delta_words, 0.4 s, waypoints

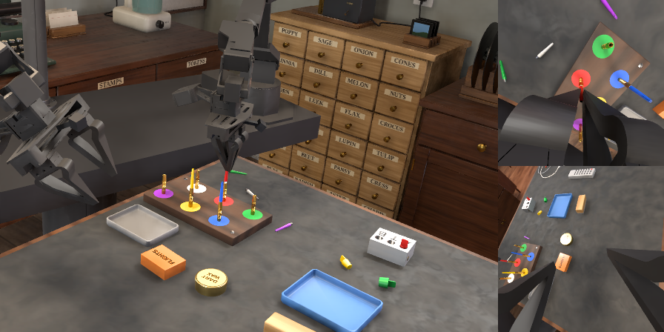R -163 396 747, 64 77 1, -17 15 -97, 66. L 8 501 1067, 0 100 0, -32 0 -95, 3. Camera 597, 4 42 90, 100 -10 0

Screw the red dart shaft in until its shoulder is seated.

R right 0 tipaway 0 L right 0 cw 49 close 3
